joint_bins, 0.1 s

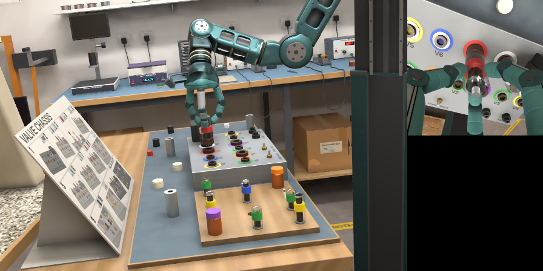R joints 49 25 88 42 -107 106, 417 -280 151, 0 0 -100, -77 -64 0, 26, tips 0 -21 152, 18 11 152, -19 11 152. Torso joints 812. Base. Camera 1274 640 452, -65 -71 -26, -71 69 -10

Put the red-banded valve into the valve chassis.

128 128 126 128 130 127 19 128 128 128 128 128 128 128 128 128 128 128 128 128
